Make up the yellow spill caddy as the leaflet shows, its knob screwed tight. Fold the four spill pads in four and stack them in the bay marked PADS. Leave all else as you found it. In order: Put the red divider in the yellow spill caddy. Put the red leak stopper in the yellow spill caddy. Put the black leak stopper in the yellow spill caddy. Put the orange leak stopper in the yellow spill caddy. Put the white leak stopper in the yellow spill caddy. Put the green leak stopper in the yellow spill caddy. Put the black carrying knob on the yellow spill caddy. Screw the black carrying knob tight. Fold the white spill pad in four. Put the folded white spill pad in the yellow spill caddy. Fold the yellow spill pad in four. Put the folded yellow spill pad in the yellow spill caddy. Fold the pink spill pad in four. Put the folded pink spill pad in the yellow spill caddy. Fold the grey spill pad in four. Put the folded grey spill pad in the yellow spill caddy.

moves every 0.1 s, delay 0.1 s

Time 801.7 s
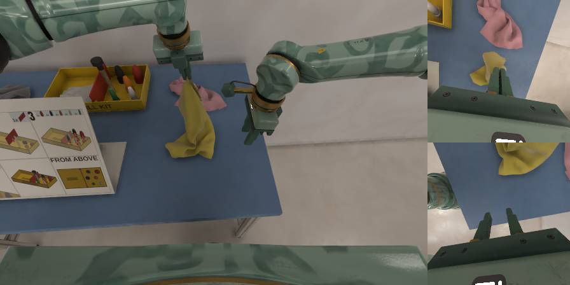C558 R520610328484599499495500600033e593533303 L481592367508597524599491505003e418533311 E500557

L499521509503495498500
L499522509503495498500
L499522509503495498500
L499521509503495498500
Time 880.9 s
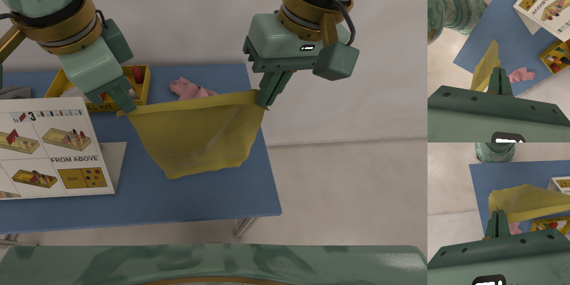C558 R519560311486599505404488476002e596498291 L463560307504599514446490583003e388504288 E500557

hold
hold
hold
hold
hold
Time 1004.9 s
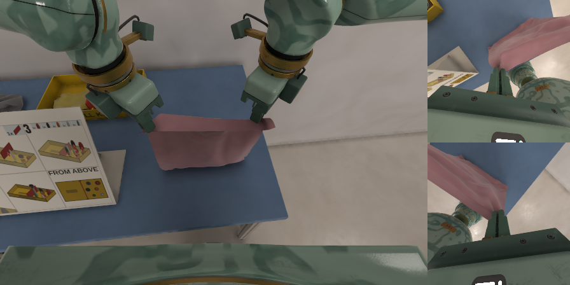C558 R519575316493600506561499580002e595516300 L466574308506600507580499440002e392505292 E500557

R502475492 L501474494
R501476492500501500500 L501476495500500500500
R501478494 L501478495
R501482494500501500500 L500481495
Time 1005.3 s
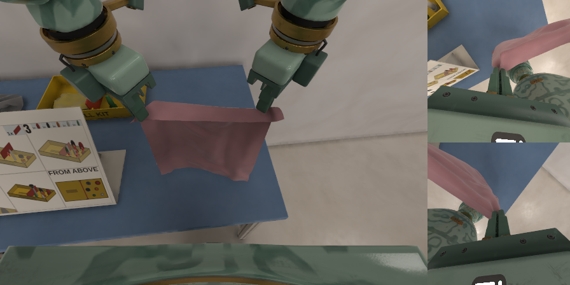C558 R520564313493599507562499578002e596510297 L466563305506599509580500440002e392498287 E500557

R501489496 L500489497
L500496499
hold
hold
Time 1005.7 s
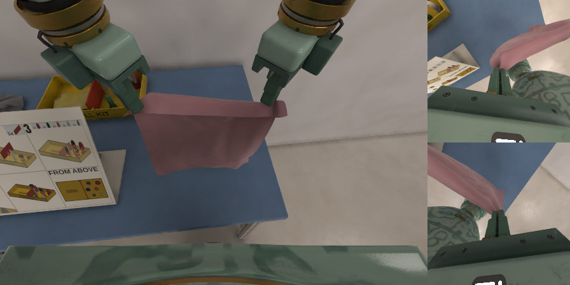C558 R520559311493599507563499578002e596507296 L466558304506599509580500440002e392496285 E500557

hold
hold
L500500499
L500500499
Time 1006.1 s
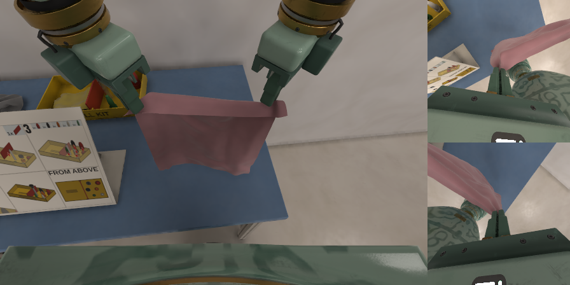C558 R520559311493599507563499578002e596507296 L466558304506599509580500440002e392496285 E500557

hold
hold
hold
hold
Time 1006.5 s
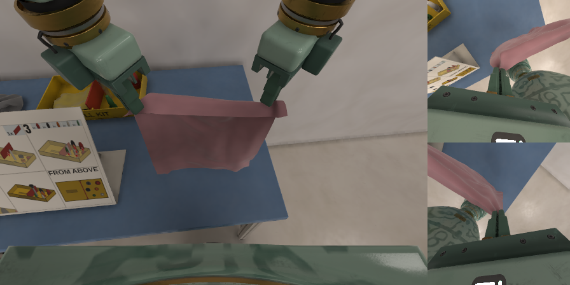C558 R520559311493599507563499578002e596507296 L466558304506599509580500440002e392496285 E500557

hold
hold
hold
hold
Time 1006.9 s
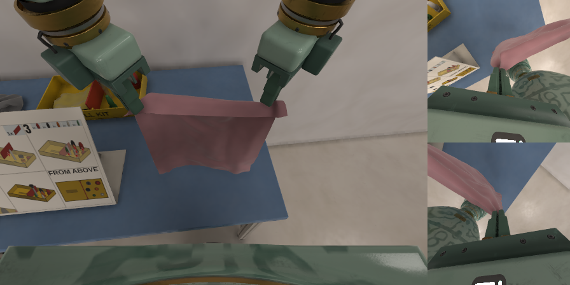C558 R520559311493599507563499578002e596507296 L466558304506599509580500440002e392496285 E500557

hold
hold
hold
hold
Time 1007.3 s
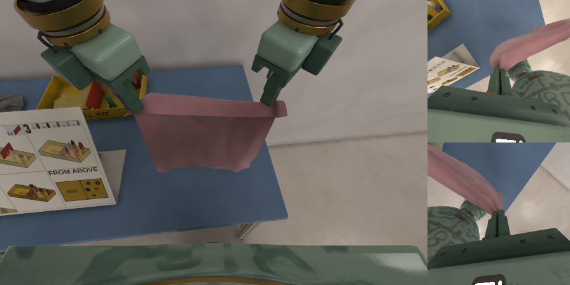C558 R520559311493599507563499578002e596507296 L466558304506599509580500440002e392496285 E500557

hold
hold
hold
hold
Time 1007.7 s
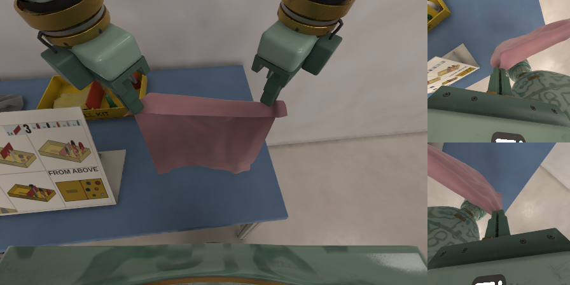C558 R520559311493599507563499578002e596507296 L466558304506599509580500440002e392496285 E500557

hold
hold
hold
hold
hold
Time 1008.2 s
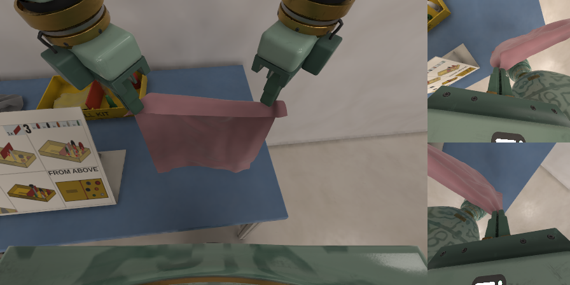C558 R520559311493599507563499578002e596507296 L466558304506599509580500440002e392496285 E500557

hold
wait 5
R500505496 L500505495
R500511492 L501511491e500499500
R501513492 L501514491
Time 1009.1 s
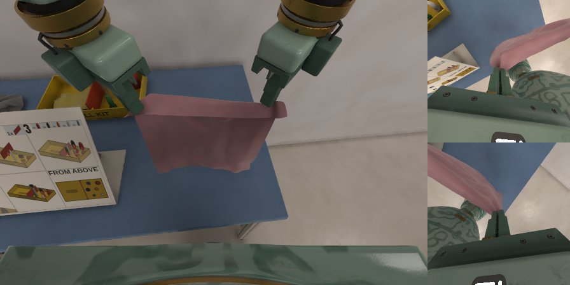C558 R520560310493599507563499578002e596508296 L466559303506599509580500440002e392496285 E500557

R501514493 L501514493
R500514495 L500514495
R500513498 L500513498
R500512502501500500500 L500512503501500499500
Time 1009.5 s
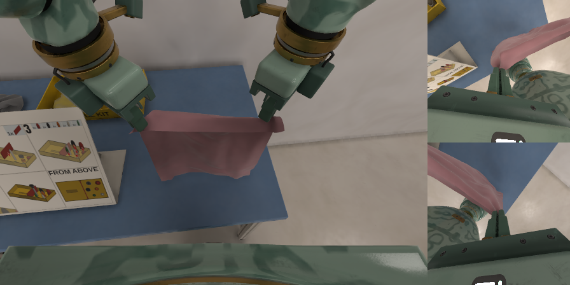C558 R520566308493599507563499578002e596511297 L467565300506599509580501440002e392497287 E500557

R499511508 L499511507
R498510514 L498510513501500500500
R498510519501500501500 L497510519
R498510522 L497511522501500500500
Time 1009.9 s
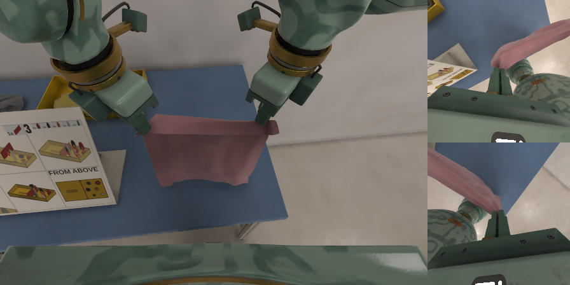C558 R520571311493599508563499578002e596514298 L466570304506599510580500440002e392501289 E500557

R498510522501500500500 L497510523502500500500
R497510521 L497510522
R497510519501500500500 L497511519502500501500
R498512519502500501500 L498512519
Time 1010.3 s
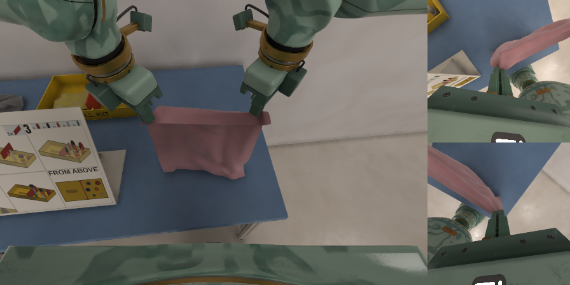C558 R519576321492599509563498578002e594517300 L465575313506599511580501440002e392506292 E500557

R498512519 L498512519502500500500
R498512519 L498512519502500500500
R498512518501500500500 L497513518502500500500
R498512518 L498513518502500500500
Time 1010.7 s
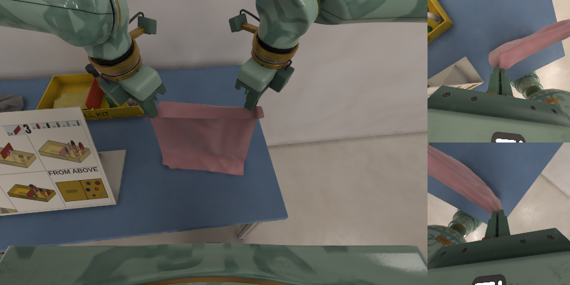C558 R518581329492599510563498578002e592520302 L464580322506599513580503440002e393511295 E500557

R498513518502500500500 L498513518502500500500e503508505
R498514517 L498514517502500500500
R498514516 L498514516502500500500
R498515516 L498515515502500500500
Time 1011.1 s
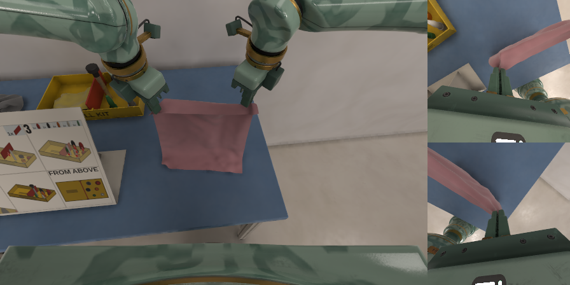C558 R518587337492599512563496577002e589524304 L464586329506599515580504440002e394516297 E500557

R498515515501501501500 L498515515502500500500
R498515514502501501500 L498515514502500500500
R499514513 L498515513502500500500
R499514512501500500500 L498514512502500500500
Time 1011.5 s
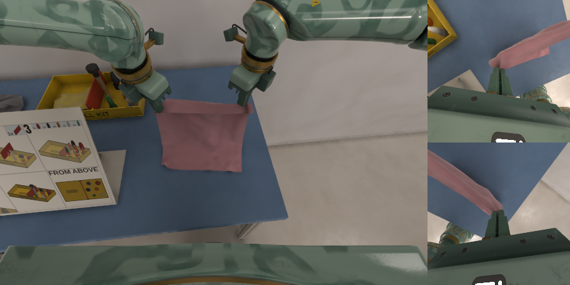C558 R517594344491599513564496577002e586528306 L463593337506598517580506440002e395521300 E500557

R499514512 L498514512502500501500
R499514511501500500500 L499514511
R499513510 L499513510502500500500
R499512509501500500500 L499513509
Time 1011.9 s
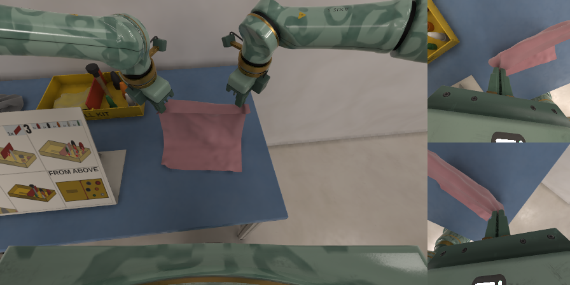C558 R516600349492599513564495577002e583532308 L463599342505598519580507441002e397525302 E500557

R498512509 L499512508
R499511508501500500500 L498511507501500500500
R500510506 L499510506
R500505503 L500506504501500500500
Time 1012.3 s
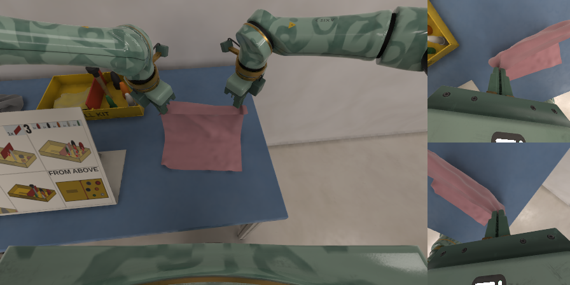C558 R516606354492599514564494577002e580536308 L462606346506598521580508441002e398530303 E500557

L500501501
R500499499501500500500
hold
R500500500
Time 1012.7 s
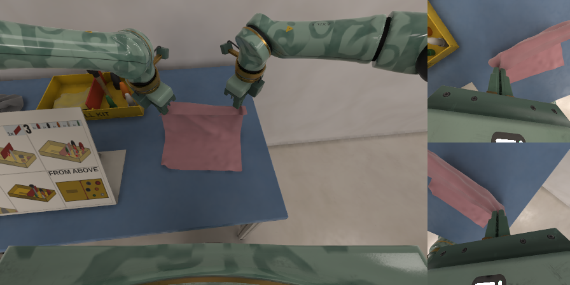C558 R516608355492599515564494577002e580537309 L462607348506598521580508441002e398531303 E500557

hold
hold
hold
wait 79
R500504504500501500500 L499504505500501501500
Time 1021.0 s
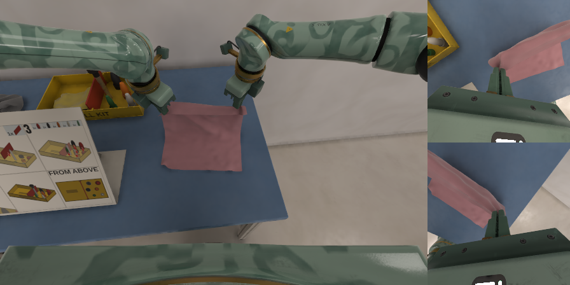C558 R516608355492598515564493577002e580537309 L462607348506598521580508441002e398531303 E500557

R499509507 L499510510
R499512507500501500500 L499512510500501501500
R500512504500502500500 L499512507501502502500
R500511496500502500500 L499511499500502502500
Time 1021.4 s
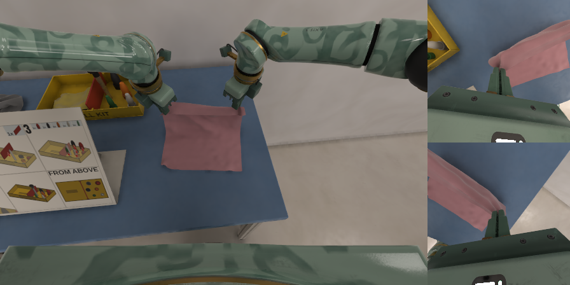C558 R516612358492599515565494576002e578539309 L462611351505598521579509439002e400533304 E500557

R500510488500502500500 L500510492499501502500
R501510482499502499500 L500510486499501502500
R501510478499502498500 L500510481499501502500e500499500
R501511478499502498500 L500511480498501502500
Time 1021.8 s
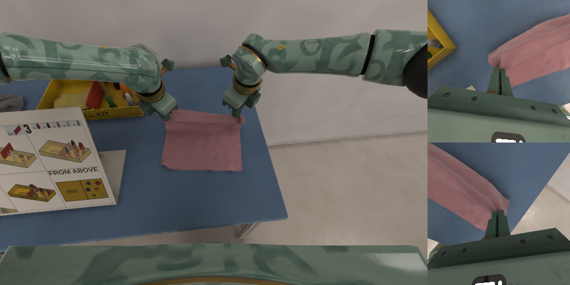C558 R516617352493599514567494574002e579542309 L462616347502598520577511438002e401536304 E500557

R501511479498501499500 L501511481498501502500
R501512479497501499500 L501512481498501502500
R500513479497501499500 L501513482498501502500
R500513481498501499500 L500514483498501502500
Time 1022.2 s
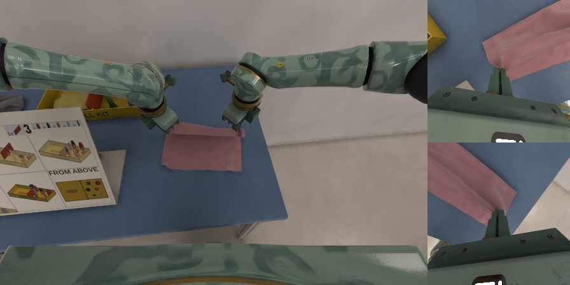C558 R516622343495599512569495573002e580544308 L462622339499599517576512436002e401536304 E500557

R501515482497501499500 L500515484497501502500
R501516483497501499500 L500516486497501503500
R500517486497501499500 L499517488
R500517488497501499500 L499517489499500502500
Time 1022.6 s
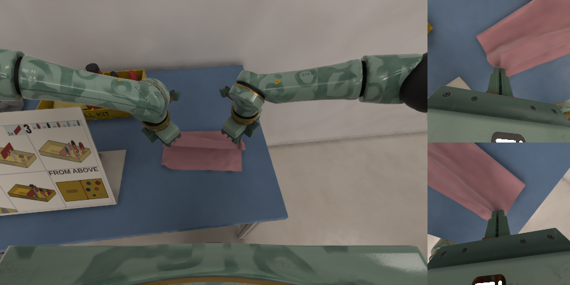C558 R516629336497600508570497572002e581547307 L462629333496599514575512435002e403540305 E500557

R500517490497501499500 L499517490498500502500
R500516492497500499500 L500516493
R500515494497500499500 L501516494499500501500
R500515495497500499500 L500514495
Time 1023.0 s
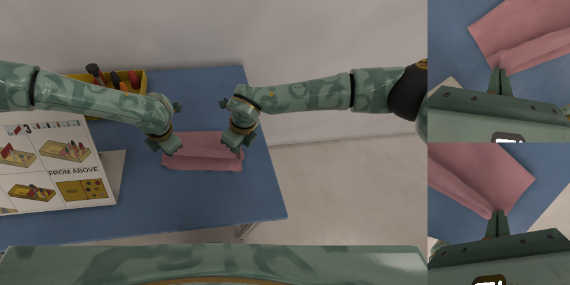C558 R516637332498600503570499571002e579552307 L461636329494599511575512435002e404544306 E500557

R500513496497500499500 L500512495499500501500
R500507497 L500507497
hold
hold
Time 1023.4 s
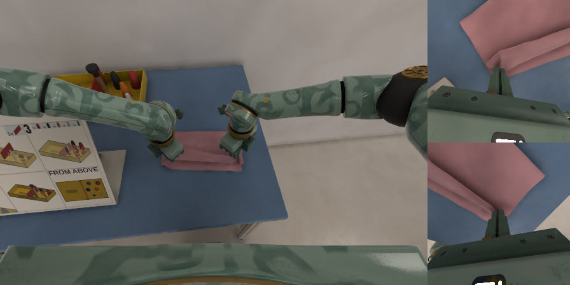C558 R516641330499600500570501571002e577555307 L461641328493599510575512435002e406548306 E500557

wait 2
R500500500 L500500500
R500501500 L500502500
R500504499 L500504499
R500507499 L500506499
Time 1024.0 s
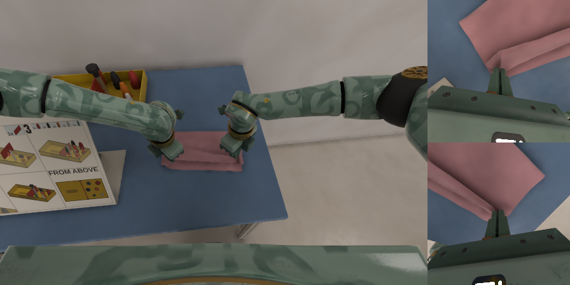C558 R516641331499600500570501571002e577555307 L461641328493599510575512435002e406548306 E500557

R500508499501500499500 L500507499
R500508500 L500507499
R500507499 L500506499
R500505499 L500505500
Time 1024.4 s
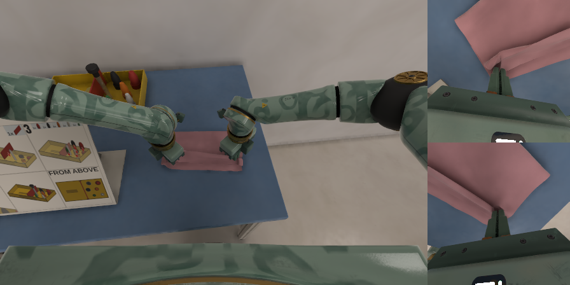C558 R516645331500600500570499571002e576557306 L461644328493599510575512435002e407550306 E500557

L500502500
hold
hold
hold
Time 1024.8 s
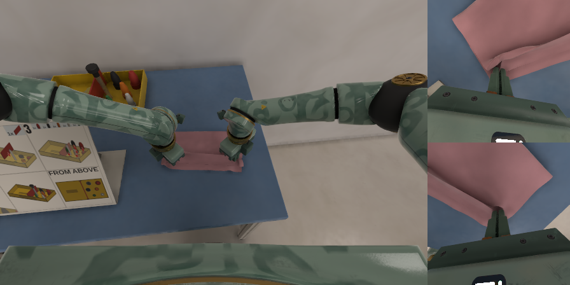C558 R516646330500600500570500571002e576558306 L461645328493599510575512435002e407551306 E500557

R501500500500500500520 L500499500501500500520
hold
hold
hold
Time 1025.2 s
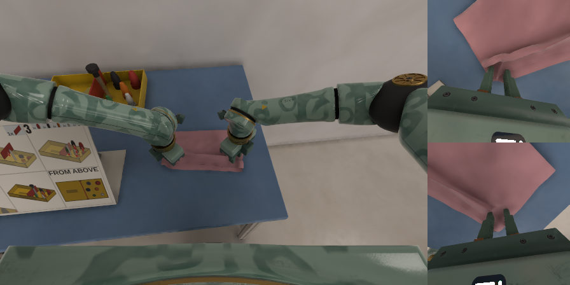C558 R516646330500600500570500571022e576558306 L461645328493599511575513435022e407551305 E500557

L500500499
hold
L500501500
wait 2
L500500499
L500501499
hold
